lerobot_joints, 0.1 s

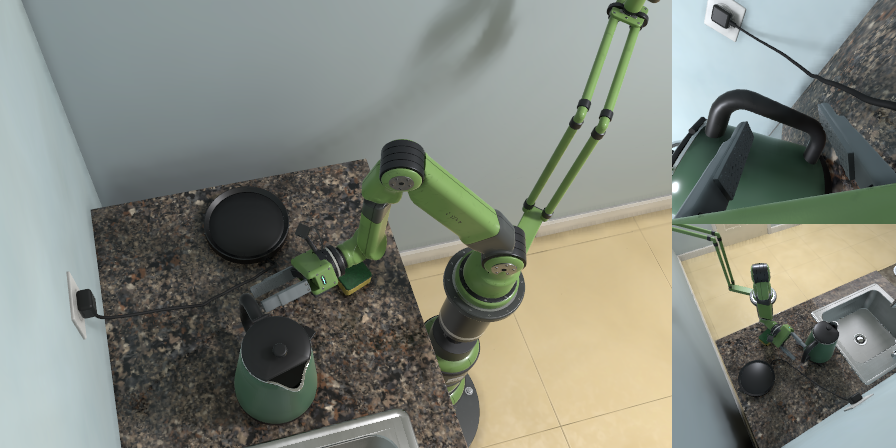R joints -25 40 141 113 104 12, 352 307 116, 52 85 -9, 57 -42 -71, 73. Camera 33 771 1377, 19 -47 -86, -87 -49 7
{"j1.pos": -24.8, "j2.pos": 39.6, "j3.pos": 141.4, "j4.pos": 113.4, "j5.pos": 103.8, "j6.pos": 12.0, "grip.pos": 70}

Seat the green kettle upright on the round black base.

{"j1.pos": -26.7, "j2.pos": 39.8, "j3.pos": 139.0, "j4.pos": 116.3, "j5.pos": 101.3, "j6.pos": 14.3, "grip.pos": 70}
